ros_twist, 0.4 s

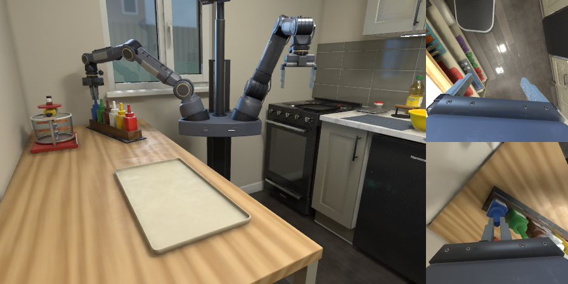R -57 -757 188, 0 0 -100, 12 99 0, 13. L 431 308 304, 0 0 -100, 0 100 0, 110. Base. Camera 1532 -40 395, -96 0 -29, 0 100 0

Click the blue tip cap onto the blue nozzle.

right_twist: {linear: {x: 0.000, y: 0.000, z: 0.001}, angular: {x: 0.00, y: 0.00, z: 0.00}}
right_gripper: {position: 0.028}
left_twist: {linear: {x: 0.000, y: 0.000, z: 0.000}, angular: {x: 0.00, y: 0.00, z: 0.00}}
left_gripper: {position: 0.110}
cmd_vel: {linear: {x: 0.000, y: 0.000}, angular: {z: 0.000}}
